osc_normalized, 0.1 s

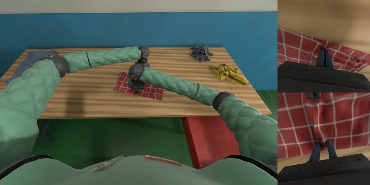R 628 10 814, 7 -1 -100, -18 -98 0, 23. L 759 -23 815, -16 3 -99, -19 -98 0, 4. Base. Head 0 54. Camera 137 -1 1497, 58 0 -82, 0 -100 0

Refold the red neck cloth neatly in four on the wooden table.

[0.000, 0.000, 0.000, 0.000, 0.000, 0.000, 0.68, 0.000, 0.000, 0.000, 0.000, 0.000, 0.000, 0.88, 0.000, 0.000, 0.000, 0.000, 0.000]
